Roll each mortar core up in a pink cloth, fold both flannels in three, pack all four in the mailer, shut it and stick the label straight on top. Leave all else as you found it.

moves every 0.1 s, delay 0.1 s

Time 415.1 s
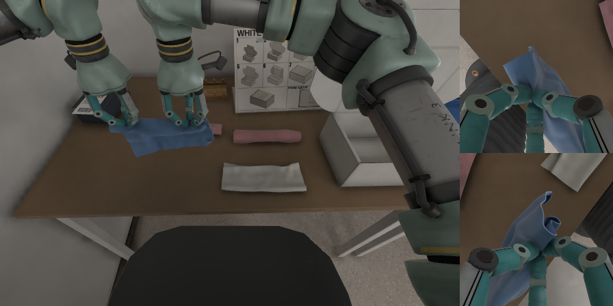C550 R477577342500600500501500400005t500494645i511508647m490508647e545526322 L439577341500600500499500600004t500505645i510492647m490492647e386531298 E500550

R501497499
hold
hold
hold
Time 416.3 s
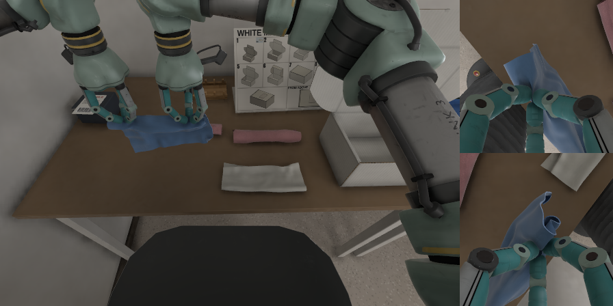C550 R477575342500600500501500400005t500494645i511508647m490508647e544525322 L439576341500600500499500600004t500505645i510492647m490492647e386530298 E500550

hold
hold
hold
hold
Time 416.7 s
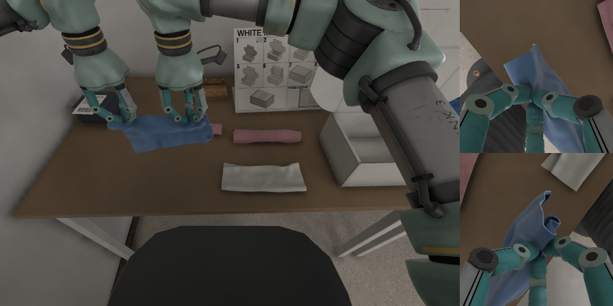C550 R477575342500600500501500400005t500494645i511508647m490508647e544525322 L439576341500600500499500600004t500505645i510492647m490492647e386530298 E500550

hold
hold
hold
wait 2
R501501505 L501501505
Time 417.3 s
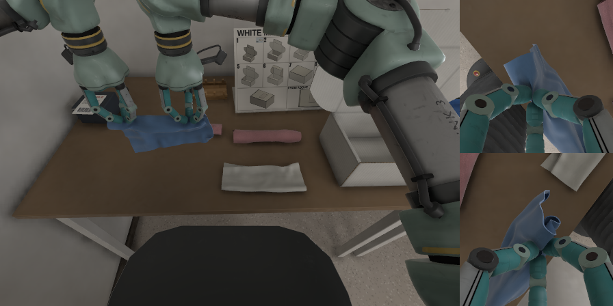C550 R477575342500600500501500400005t500494645i511508647m490508647e544525322 L439576341500600500499500600004t500505645i510492647m490492647e386530298 E500550

R501505513 L501504513
R501510523 L501509523
R501514530 L501514530
R501517534 L501518534
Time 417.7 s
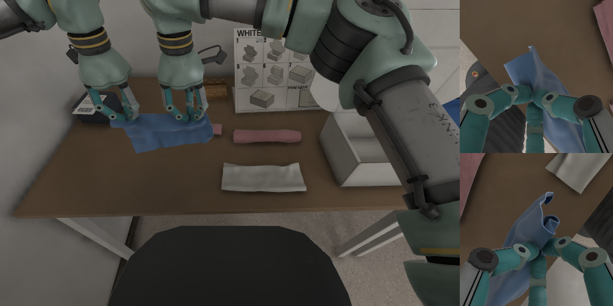C550 R477577346500600500501500400005t500494645i511508647m490508647e543527322 L439577346500600500499500600004t500505645i510492647m490492647e388530300 E500550

R501520533 L501520533
R502521528 L501521528
R502522522 L501521523
R502522517 L501521518
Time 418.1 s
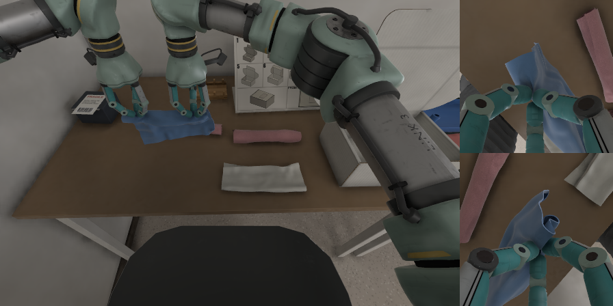C550 R477584358500600499501499400005t500494645i511508647m490508647e538534322 L439584357500600499499501600004t500505645i510492647m490492647e393534305 E500550

R501522513 L501522514
R501522508 L501522508
R501521502500500500500 L501521502500500500500
R501519495499500500500 L501519495499500500500
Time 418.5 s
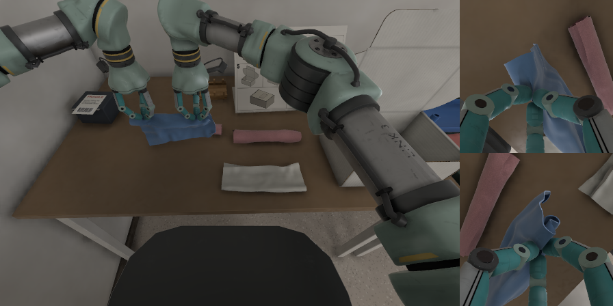C550 R477593363500600500501500400005t500494645i511508647m490508647e535541323 L439593363500600500499500600004t500505645i510492647m490492647e396538308 E500550

R501517490498500500500 L501517490498500500500
R501515486497500500500 L501514487497500500500
R501514485497500500500 L501513485497500500500
R502512485496500500500 L501512485496500500500
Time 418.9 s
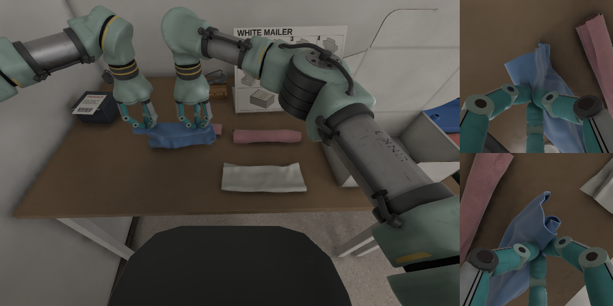C550 R477600361500600497501497400005t500494645i511508647m490508647e536546323 L439600361500600497499503600004t500505645i510492647m490492647e395542308 E500550

R502511486496500500500 L501511486496500500500
R501510486496500500500 L501510486496500500500
R501509485496500500500 L501509486496500500500
R501508485495500500500 L501508485495500500500
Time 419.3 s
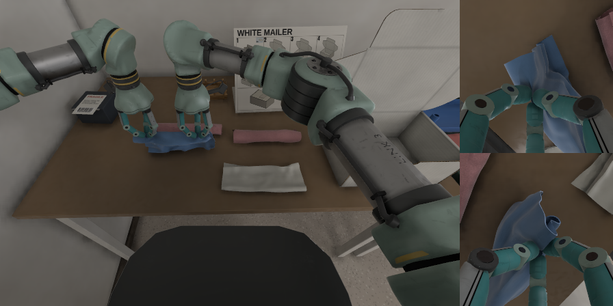C550 R477604357500600493501493400005t500494645i511508647m490508647e537549324 L439604356500600493499507600004t500505645i510492647m490492647e393545307 E500550

R502507485495500500500 L501507485495500500500
R502506485495500500500 L501506485495500500500
R502506484496500500500 L501506485496500500500
R501505484497500500500 L501505484497500500500
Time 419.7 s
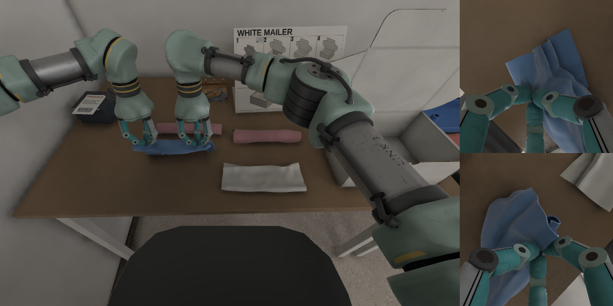C550 R477607351501599487501487401005t500494645i511508647m490508647e539551324 L439607351500599487499513599004t500505645i510492647m490492647e392547306 E500550

R501504483497500500500 L501504483497500500500
R501503483497500500500 L501503483497500500500
R501503483497500500500 L501503483497500500500
R501503483497500500500 L501503483497500500500
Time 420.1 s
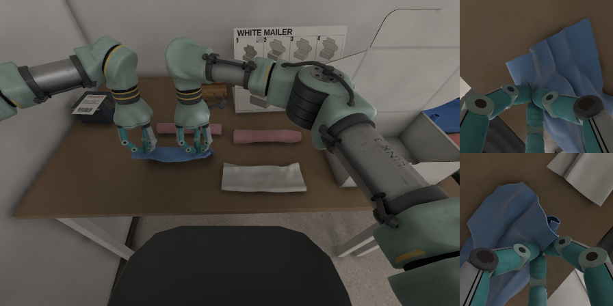C550 R477609346501599483501483401005t500495645i511508647m490508647e540552325 L439609346500599483499517599004t500505645i510492647m490492647e390548305 E500550

R501502484497500501500 L501502484497500500500
R501501486 L501501486
R501500489498500500500 L501500489498500500500
R501500493499500500500 L501499493
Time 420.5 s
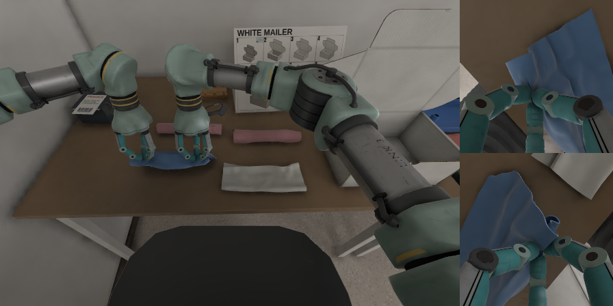C550 R477611341500598480501480402005t500495645i511508647m490508647e542553325 L440611340500598480499520598004t500505645i510492647m490492647e389549303 E500550

R501499496 L501499496
hold
hold
hold
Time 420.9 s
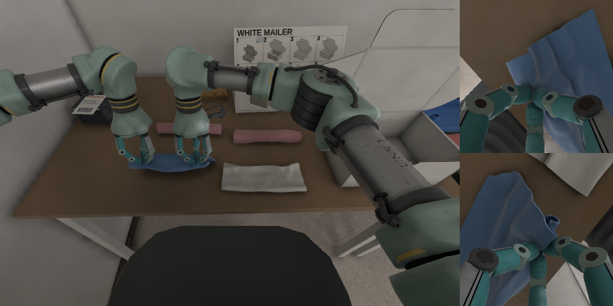C550 R477611339500598479501479402005t500495645i511508647m490508647e543553325 L440611339500598479499521598004t500505645i510492647m490492647e388549303 E500550

R501495501502500500500 L501495501502500500500
R501491503503500500500 L501490503503500500500e501500501
R501484505505500500500 L501484505505500500500
R501479506506500500500 L501479506506500500500
R501476506507500500500 L501476506507500501500
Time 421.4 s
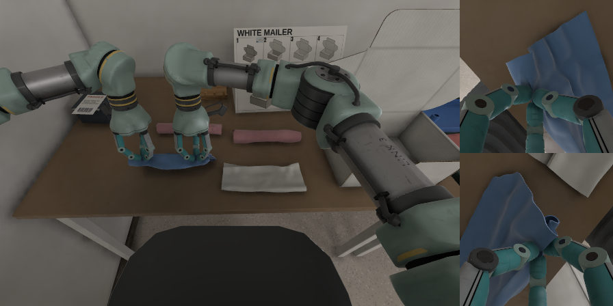C550 R477609340500598482501482402005t500495645i511508647m490508647e543551325 L440609340501598482499518598004t500505645i510492647m490492647e388549303 E500550

R501474504506500500500 L501474505506500501500
R501470503506500500500 L501470503506500500500
R501466502506500500500 L501466502506500500500
R501463502506500500500 L501463502506500500500
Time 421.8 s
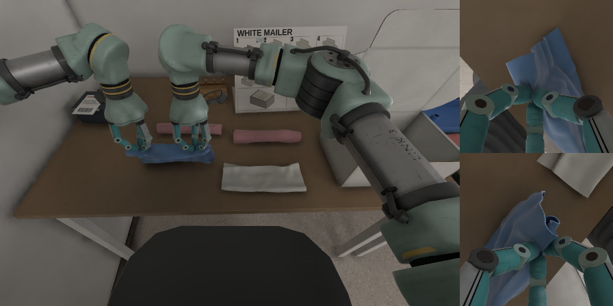C550 R477600343500599490501490401005t500495645i511508647m490508647e543545325 L440600342500599489499511599004t500505645i510492647m490492647e387544302 E500550

R501462501506500500500 L501462501506500500500
R501462500505500500500 L501462500505500500500
R501463500504500500500 L501463500504500500500
R501468499503500500500 L501468499503500500500
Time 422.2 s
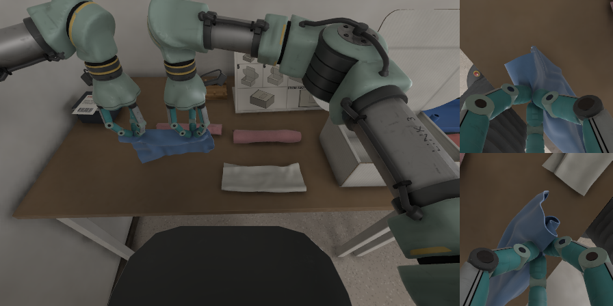C550 R477588344500600497501497400005t500495645i511508647m490508647e544535324 L439588344500600497499503600004t500505645i510492647m490492647e387537300 E500550

R501475499502500500500 L502475499
R502485499 L501485499
hold
L501497499
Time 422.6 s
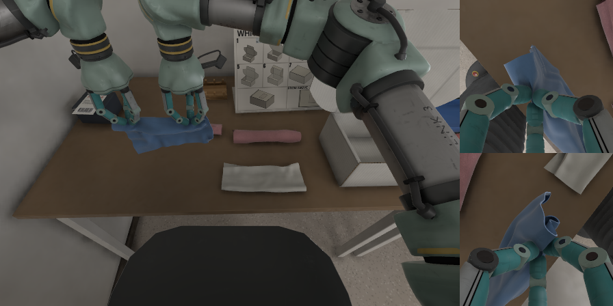C550 R477578344500600500501500400005t500495645i511508647m490508647e543528322 L440579344500600499499501600004t500505645i510492647m490492647e387532299 E500550

L501498499
hold
L501498499501500500500
R501496498 L501496499
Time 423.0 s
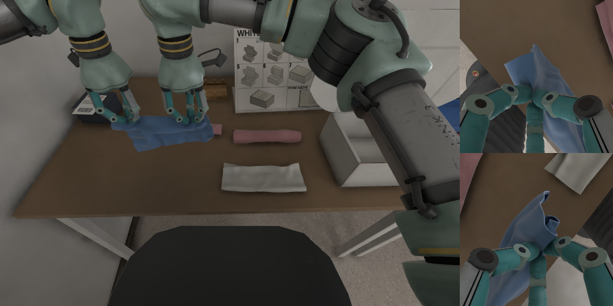C550 R477578344500600500501500400005t500495645i511508647m490508647e543528322 L440578344500600499499501600004t500505645i510492647m490492647e387532299 E500550

R501490498e499493500 L501490499e501493502
R501481499e499484500 L501481499e501484502
R501473499e499476500 L501472499e502475502
R501468499e498472500 L501468498e502471501
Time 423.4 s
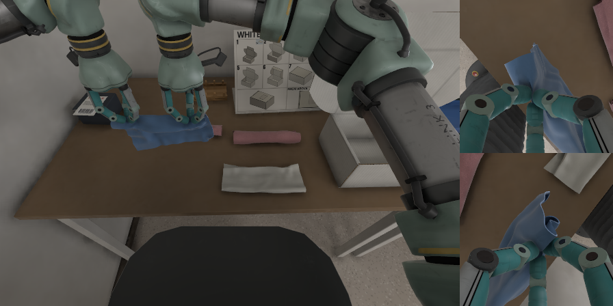C550 R475578345500600500503500400005t500495645i511508647m490508647e542527324 L437578344500600500498500600004t500505645i510492647m490492647e386532298 E500550

R501467498e498472499 L501467498e502470501
R501469498e498474500 L501469498e502472502
R501471498e498475500 L501471499e502473502
R501472499e498476500 L501472499e502474502
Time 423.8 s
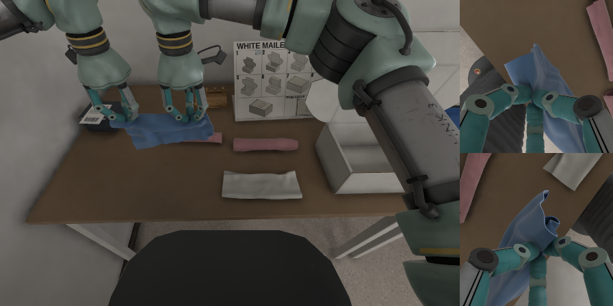C550 R475576344500600500500500400005t500495645i511508647m490508647e541526322 L437576344500600500500500600004t500505645i510492647m490492647e385531300 E500550

R501476499e499478501 L502476499e502477502
R501483499e499485502 L502484499e501484503
Re499493501
hold
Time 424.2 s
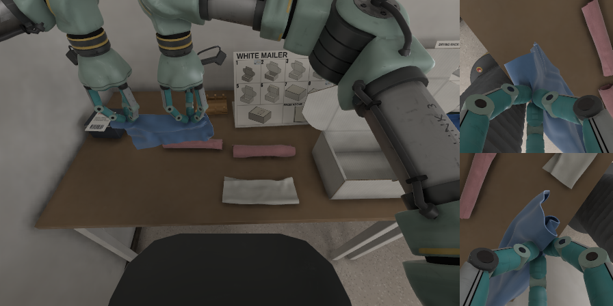C549 R475577344500600500500500400005t500495645i511508647m490508647e541527321 L438577345500600500501500600004t500505645i510492647m490492647e385531301 E500550

hold
hold
L501497498
hold
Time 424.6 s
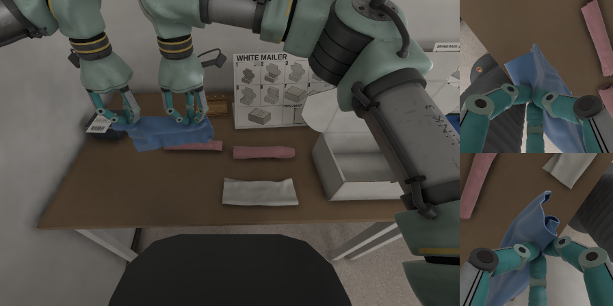C549 R475579344500600500500500400005t500495645i511508647m490508647e541528321 L438579345500600500501500600004t500505645i510492647m490492647e385533301 E500550

hold
hold
hold
L501498499
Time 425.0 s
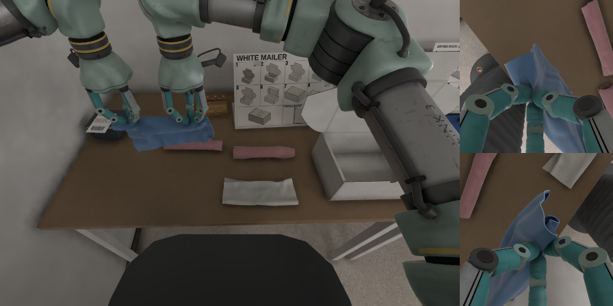C549 R475579344500600500500500400005t500495645i511508647m490508647e541528322 L438579345500600500501500600004t500505645i510492647m490492647e384533301 E500550

hold
hold
hold
hold
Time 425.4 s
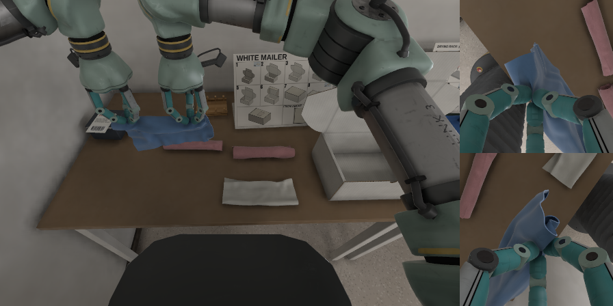C549 R475579344500600500500500400005t500495645i511508647m490508647e541528321 L438579345500600500501500600004t500505645i510492647m490492647e384533301 E500550

B500497500
B500489500
B501478500
B502467501
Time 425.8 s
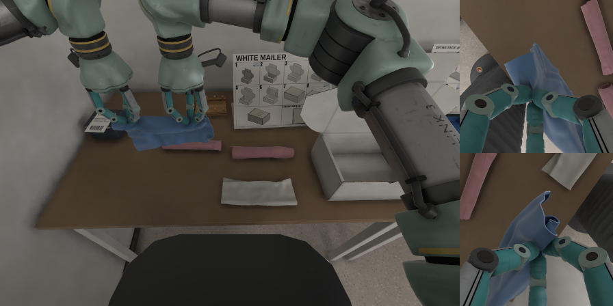C549 R477579344501600500500500400005t500495645i511508647m490508647e543528321 L439579345501600500501500600004t500505645i510492647m490492647e386533301 E500550

B502457501
B502449500
B503442500
B503437501
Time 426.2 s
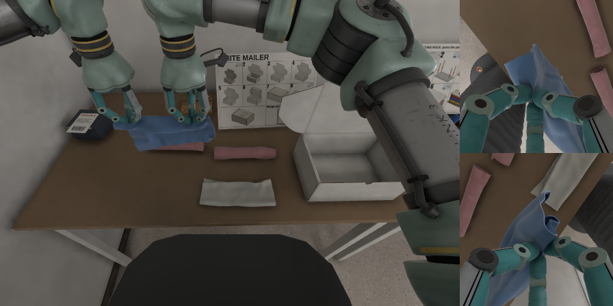C550 R479576347500600500500500400005t500495645i511508647m490508647e542525323 L441576347500600500501500600004t500505645i510492647m490492647e385529303 E500550

B503434501
B503433501
B503433501
B503436501
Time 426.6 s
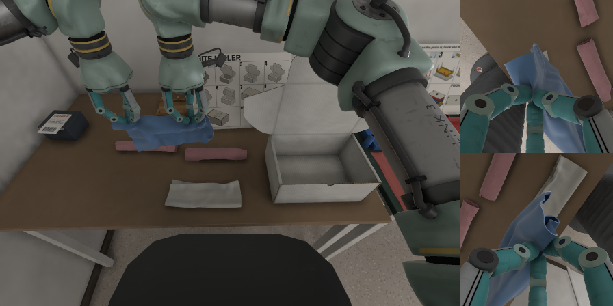C550 R481579342500600500500500400005t500495645i511508647m490508647e543529319 L443579342500600500501500600004t500505645i510492647m490492647e386533298 E500550

B503440500
B502447500
B502455501
R498499498 B502464501
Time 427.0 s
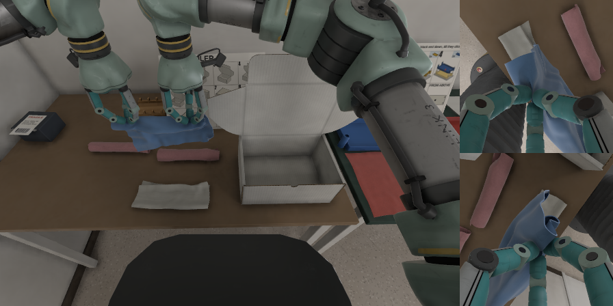C550 R477576344500600500501500400005t500495645i511508647m490508647e540526322 L439576344500600500499500600004t500505645i510492647m490492647e383531299 E500550

B501474500
B500485500
hold
hold
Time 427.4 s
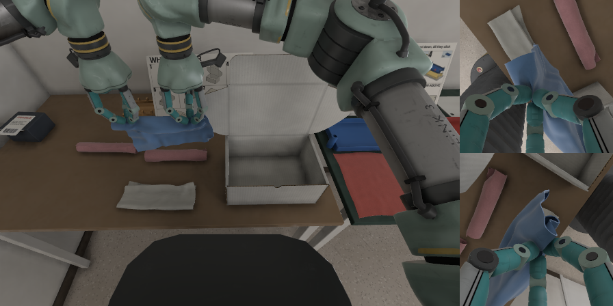C550 R477577344500600500500500400005t500495645i511508647m490508647e541527321 L439577344500600500500500600004t500505645i510492647m490492647e384532300 E500550

hold
hold
hold
hold
